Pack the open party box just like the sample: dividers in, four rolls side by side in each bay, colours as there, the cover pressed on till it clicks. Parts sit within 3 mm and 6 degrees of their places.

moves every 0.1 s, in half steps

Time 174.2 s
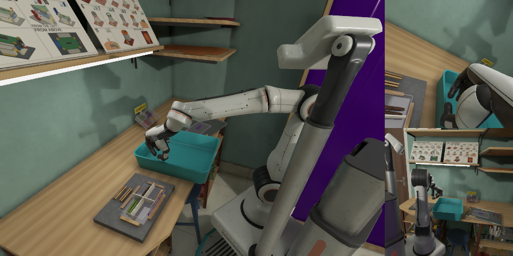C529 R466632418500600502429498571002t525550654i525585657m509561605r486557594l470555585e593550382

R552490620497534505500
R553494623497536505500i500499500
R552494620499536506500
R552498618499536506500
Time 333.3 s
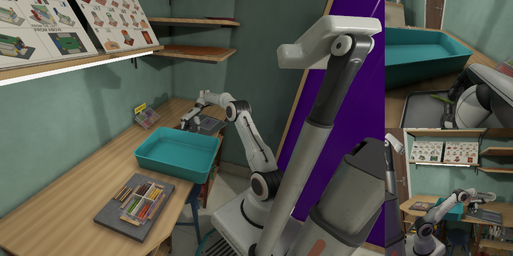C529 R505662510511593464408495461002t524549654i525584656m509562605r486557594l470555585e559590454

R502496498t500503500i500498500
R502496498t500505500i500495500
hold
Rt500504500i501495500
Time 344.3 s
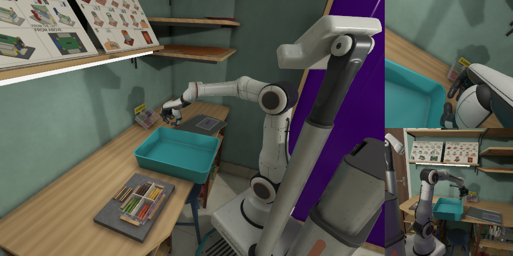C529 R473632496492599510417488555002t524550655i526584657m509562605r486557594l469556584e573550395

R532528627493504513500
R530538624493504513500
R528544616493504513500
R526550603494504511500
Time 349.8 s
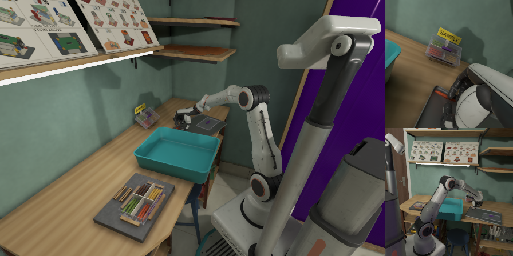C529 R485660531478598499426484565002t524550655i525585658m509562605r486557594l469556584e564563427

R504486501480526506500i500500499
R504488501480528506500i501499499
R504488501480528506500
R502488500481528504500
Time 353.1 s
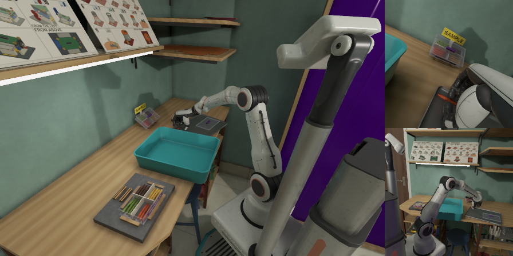C529 R483662530480598502422483560001t524551654i526584656m509562606r486557594l469556584e563563427

R519498485
R509490494t500497501
R500482502498500502500
R500478510483496503500t500499500
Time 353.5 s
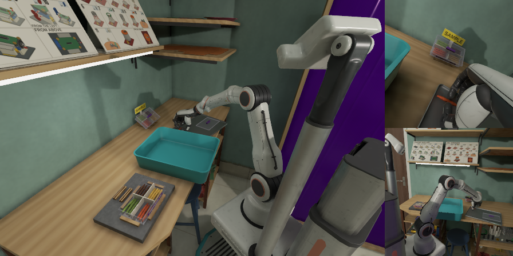C529 R485661528479598501422483560003t524549655i526584656m509562606r486557594l469556584e564562425

R507478518465494503500t500501500
R511478525457494502500
R512482523459494502500
R510488512475496503500
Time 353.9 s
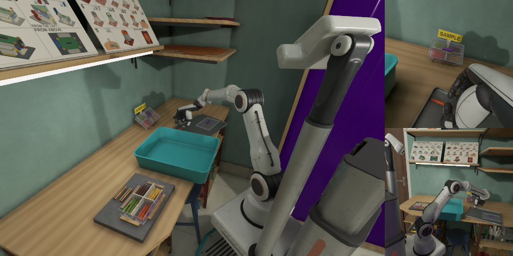C529 R486656531478594473419498559002t524549655i526584656m509562606r486557594l469556584e563571439

R505494503491498502500
hold
hold
R496514499502496502500
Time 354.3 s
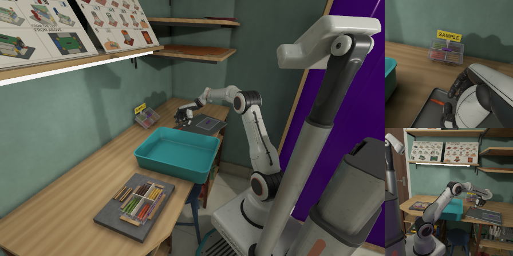C529 R487656532478593470419500558002t524549655i526584656m509562606r486557594l469556584e563573441

R494528501503492505500
R498530502
R500520500
R502512498
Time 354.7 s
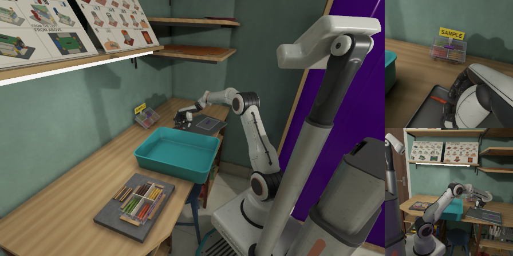C529 R486661532477593470417497555002t524549655i526584656m509562606r486557594l469556584e562576443

R500506498
hold
hold
R501504496500500500500
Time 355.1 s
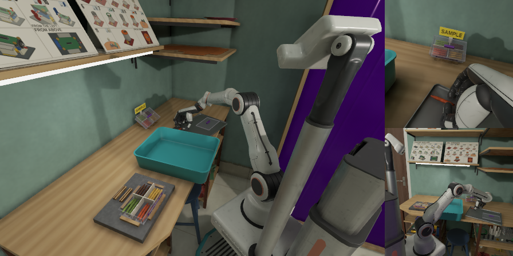C529 R486662532477593470417497555002t524549655i526584656m509562606r486557594l469556584e562576443

Rt500502500i500498501
Rt500505500i500496501
hold
Rt500504500i501494500
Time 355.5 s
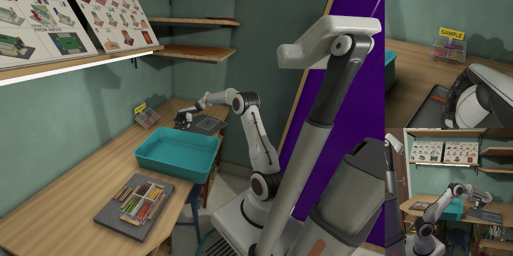C529 R486662532476593471417496555000t524554655i526582657m509562605r486557594l469556584e562575443

R503504496t500503500i501494499
Rt500503500i501494499
Rt500500499i500498499
Rt501503497i501496497m500500497r500500497l501500498
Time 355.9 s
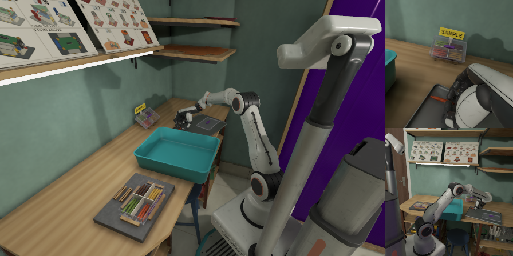C529 R486662532476593470417496555000t524554655i526579657m509562605r486557594l469556584e562575443

Rt501505496i501495496m500499495r500500496l501501496
Rt501506497r500500496
Ri500495498m500500495r500500496l501501496
R500500498t500507497m500500495r500500496l501501497
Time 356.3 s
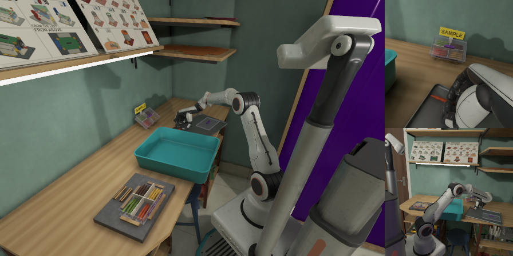C529 R486662532476593470417496555000t525553655i526578657m509561599r486557588l470557579e562575443

R500492498m500500496r500501496l501501497
R501480496m500500496r500501496l500501497
R500462490t501506497m500500496r500501496l500501497
R498444481t501504498i501497498m500500496r499501496l500501497
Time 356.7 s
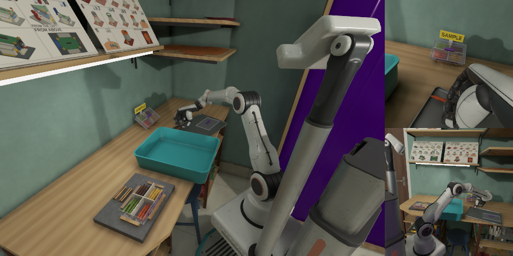C529 R486657531476593470417497555000t524554655i526579657m509561593r486558583l470559575e563574441

R495428464502500498500m500502498r499502498
R490420445503498496500t500504498
R485416422505498495500i500496498
R482418405508498491500t500505498m500501499r500502499
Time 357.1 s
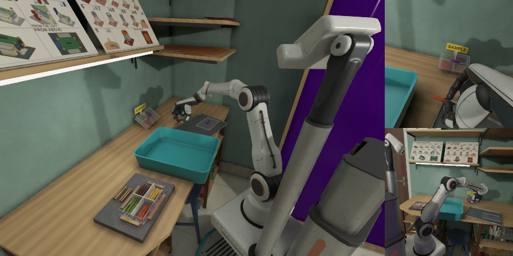C529 R483640517479594474417497555000t524554655i526579657m509563592r486559582l469559574e565564429

R479424388510496492500t501506497i501495497m500501498r500502498l500500499
R478436384510496490500i501494497
R476446375510496490500l500500499
R476456373513494488500m500500499
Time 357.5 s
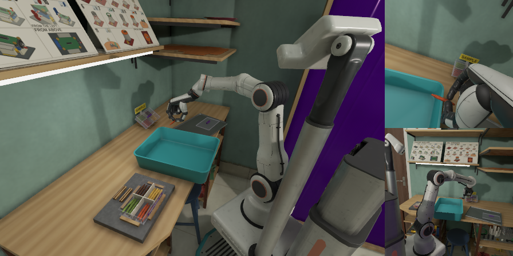C529 R478627492486597482415498553000t525554655i526578657m509564590r486561580l469559573e570553405

R477466371513494488500
R477474371513496488500
R475482367514496489500
R475490369514494489500
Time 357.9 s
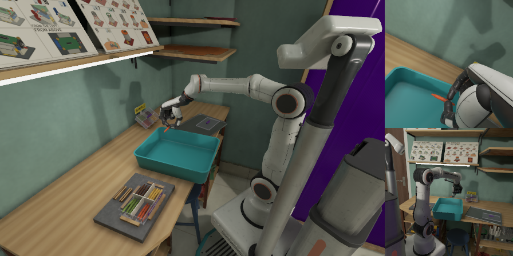C529 R473622464495600493414499551000t525554655i526578657m509564589r486561580l469559573e580549386

R476498365513494486500
R477504367513494486500
R475508367514496489500
R475510369514496489500
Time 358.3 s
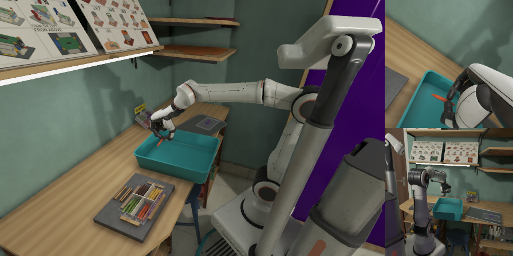C529 R468623435504600506412501548000t525554655i526578657m509564589r486561580l469559573e591549379

R475514367513496488500
R477516369512496490500
R477520371512494490500
R477522371512494490500
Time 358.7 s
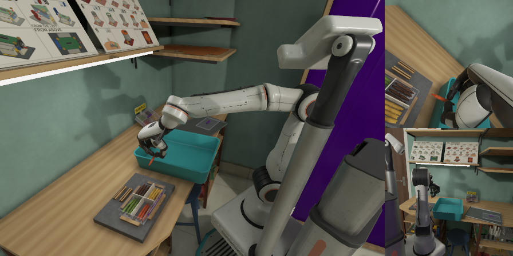C529 R462627406511598518411501546000t525554655i526578657m509564589r486561580l469559573e591549383

R475524371512496490500
R478526375510498490500
R479528382508498491500
R482528396506496491500
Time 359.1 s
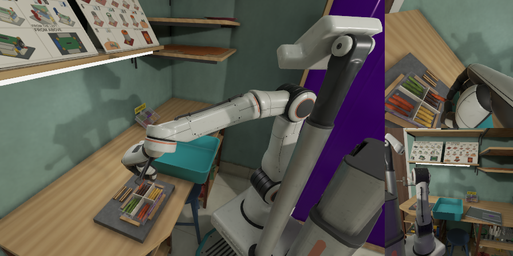C529 R457632380516595527410502544000t525554655i526578657m509564589r486561580l469559573e578549382

R486528418504498493500
R490528439501500496500
R493528462
R496524479t499507497r500500499
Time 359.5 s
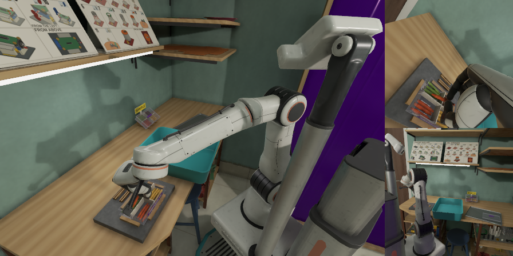C529 R455639368518594530410503544000t525554655i526578657m509564589r486561580l469559573e568550377

R500514492
Rt499505497i500497498
Rt499503498i500498499m500499502r500500501l501500501
Rt500503498m500499503r500499503l501499502
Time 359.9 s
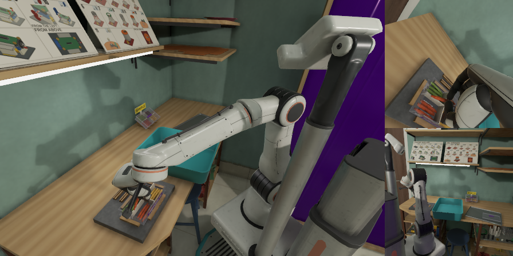C529 R455640367518594529410504544000t524554654i526579657m509563590r486561580l469559573e568551377

Rm500499504l501499503
Rr500499503
R502498502
hold
R502500502m500500502l501499501
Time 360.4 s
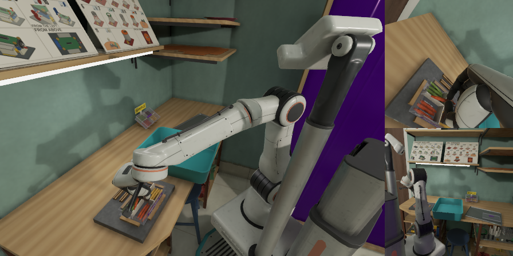C529 R455640367518594529410504544000t524554654i526579657m509563593r486559584l469558576e568551377

R502500502
hold
hold
R503498496
R504502493502500502500
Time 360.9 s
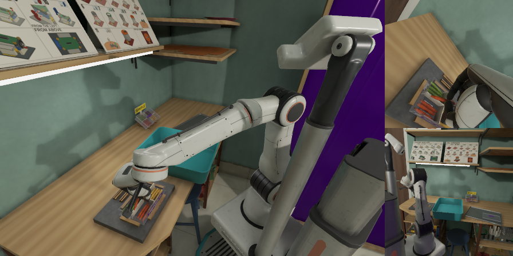C529 R455640367518594529410504544000t524554654i526579657m509563595r486559584l470557576e568551377

R502516492
R501530494
R501532496
R500526498
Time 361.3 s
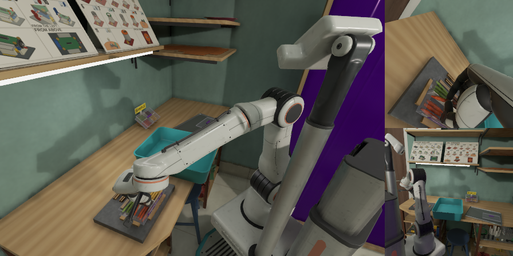C529 R455646365517594529410503544000t524554654i526579657m509563595r486559584l470557576e566551376

R500518498
R502510500t500502499
Rt500501500i500499500
Rt500499500i500501500
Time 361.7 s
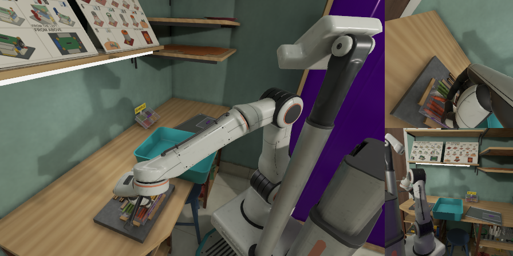C529 R455648365517594529410503544000t524554654i526579657m509563595r486559584l470557576e565551375

Rt500498500i500502500
Rt500497500i500502500
Rt500496500i499504500m500500503r500499503l500499502
Rm500498505
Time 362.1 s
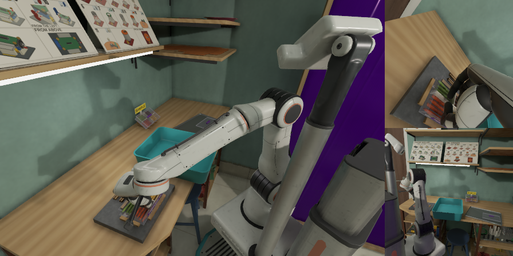C529 R455648365517594529410503544001t524551654i525583657m509562597r486559586l470556578e565551375

Ri500502499m500498506l500499502
Rm499499505r500500503l500500502
Rl500500502
Rm500501503r499500503l501500502
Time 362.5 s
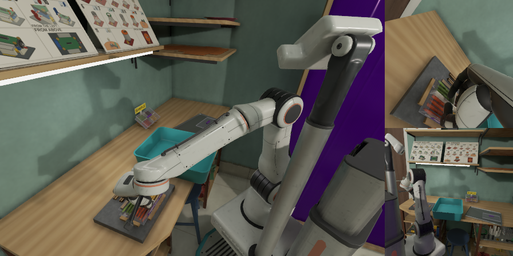C529 R455648365517594529410503544002t524549654i526584657m509561603r486558589l469556580e565551375

Rr499500503l501500502
Rm500501502r500500503l501500502
R502496502t500498500i499502500l500500503
R501486506498500500500r500499502
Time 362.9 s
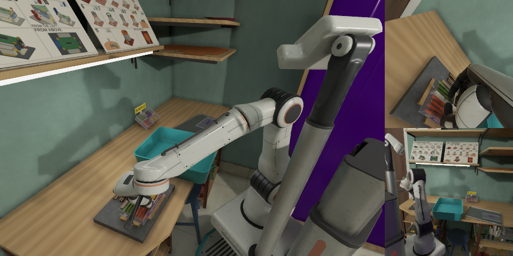C529 R455647365517594529410503544004t524548654i525585657m509562605r486558592l469556583e565551375

R499474516496500499500m500500501
R497462536491498496500r500499501
R495458558483498493500
R490456582476500487500
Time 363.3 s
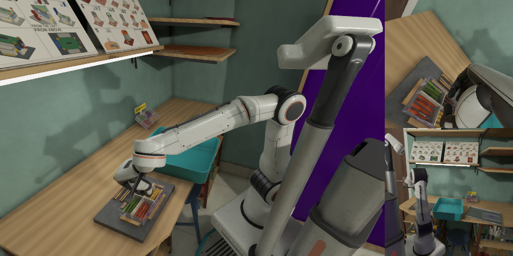C529 R454640374521596520410511542005t524547654i525586657m509562606r486557594l469556584e569550379

R486456599469500484500
R486460601468498486500
R490466592474498487500
R493472574482498490500
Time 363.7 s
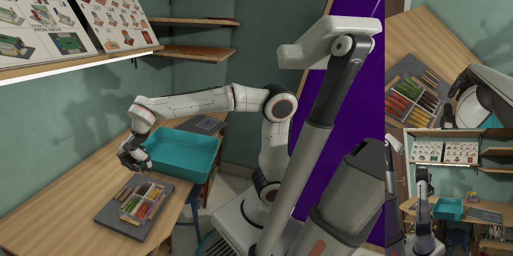C529 R452632394532595500412530537005t524547654i525586657m509562606r486557594l469556584e566551383

R495480556487500493500
R498490530493500496500
hold
hold
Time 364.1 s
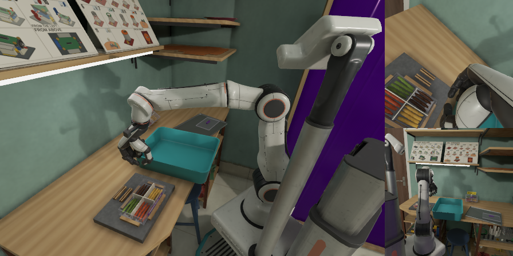C529 R451630399535594495413534534005t524547654i525586657m509562606r486557594l469556584e562551385

hold
hold
hold
Rt506502501i499504502m500500501
Rt534518502i497529512m499501521r500499507l501500502
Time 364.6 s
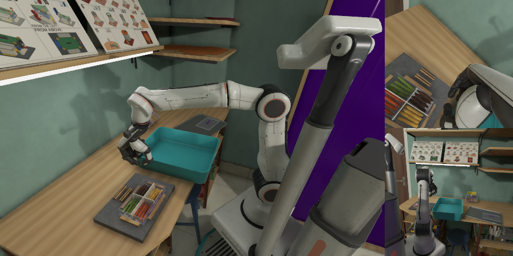C529 R451630399535594495413534535005t525548655i525587657m509562606r486557594l469556584e562551385

Rt558541491i502577507m496543565r498513549l499500523
Rt558562472i509595487m493618560r491573576l490531557
Rt529571457i511571475m499641515r490634541l475591550
Rt497560457i511532480m502598476r492621496l473611510
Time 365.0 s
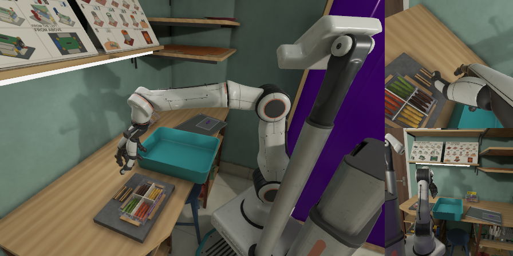C529 R451630399535594495413534535047t597612630i531687652m503675675r478634673l459594646e562551385

Rt483535474i506513488r498563474l484574482
Rt491512490i504504496m501506495l498524484
Rt495496508i503492508m500464521r501490508l500501499
Rt492483520i503478519m500387518r504428525l503474515
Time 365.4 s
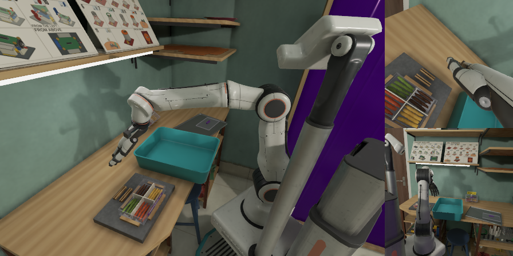C529 R451630399535594495413534535031t582645607i538696645m506699661r476694650l443667629e563551385

Rt480474525i503471522m501356459r508369489l516412511
Rt470473519i502470519m502399420r509381430l524391463
Rt474482510m501466433r500442415l517427435
Rt486496499i500489505m500498475r502491451l510480444
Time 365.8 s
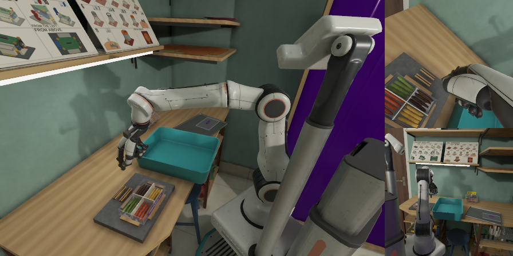C529 R451630399535594495413534535000t550614634i541660671m508555602r485552599l466552600e562551385

Rt497497501m500500490l503501479
Rt500497501m500502493r501500496l502501493
R505496495t500496501r500501498
R511494486498500498500t499498500m500501498
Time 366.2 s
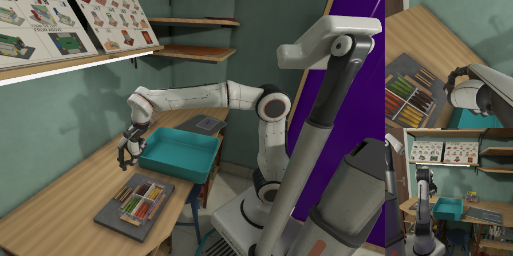C529 R451630399535594495413534535000t547611634i541656672m508557591r486553584l469553578e563551385

R518494471495500493500
R525498456494502491500
R532504441490502488500
R540506430487500485500
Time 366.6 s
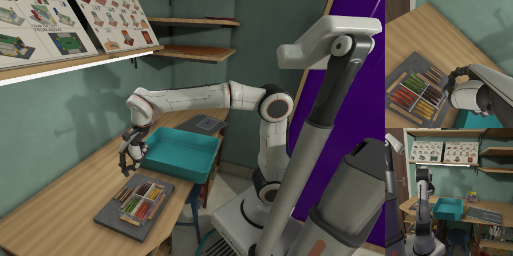C529 R457630389540591491415541534000t546611634i541656672m508557591r486554583l469553577e564551384

R541506429485500483500
R537504438487502485500
R528504451490502488500
R521506465493500493500
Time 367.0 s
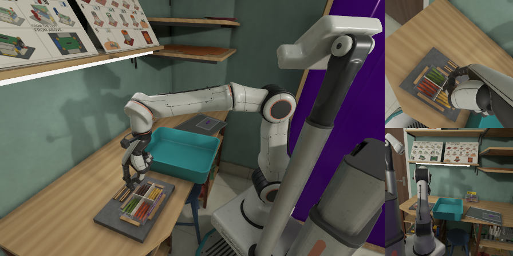C529 R464631375549585483420552530000t546611634i541656672m508557591r486554583l469553577e564551383

R512506480495500495500
hold
R502500500
hold
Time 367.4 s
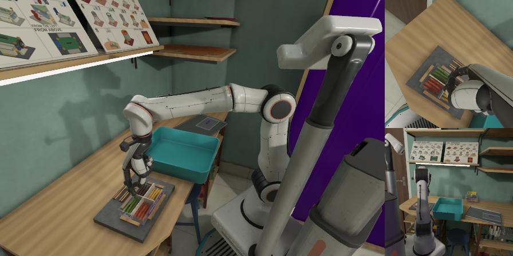C529 R466632372551584481421555529000t546611634i541656672m508557591r486554583l469553577e564551382

hold
R502508498500500502500
R503516496
R502522498
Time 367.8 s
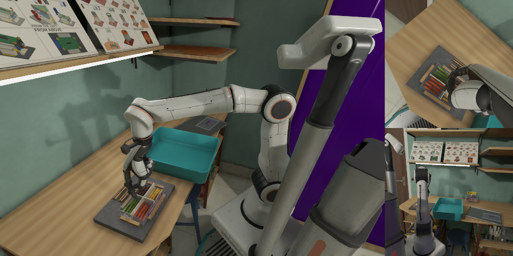C529 R466635372551584481421554529000t546611634i541656672m508557591r486554583l469553577e564551382

R502524500
R502520500
R502514500
R500506502
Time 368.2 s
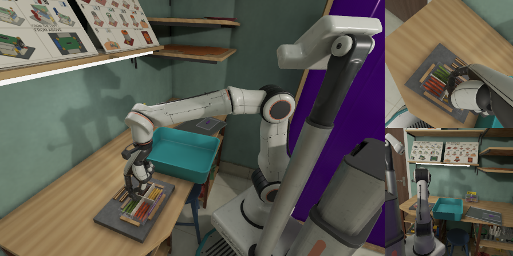C529 R466639372551584481421554529000t546611634i541656672m508557591r486554583l469553577e564551382

R497500504
R495498503
hold
R500498502
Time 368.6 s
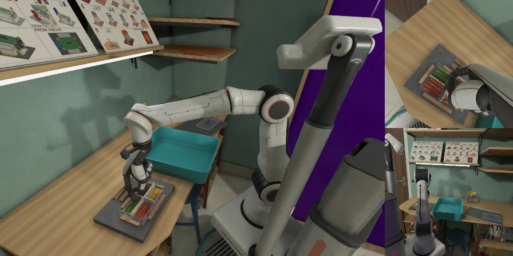C529 R465639372551584481421554529000t546611634i541655672m508557591r486554583l469553577e563551382

R500496502i500501500
R500484500
R502474500
R502464500
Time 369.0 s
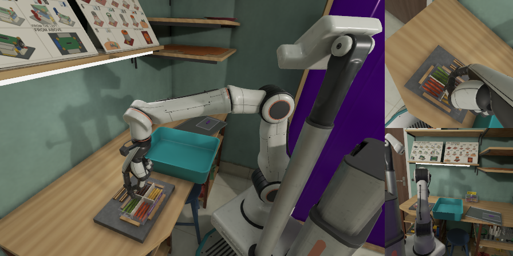C529 R465635372550584481421554529000t546611634i541656672m508557591r486554583l469553577e563551382

R502462500
R502476500
R502492500
hold
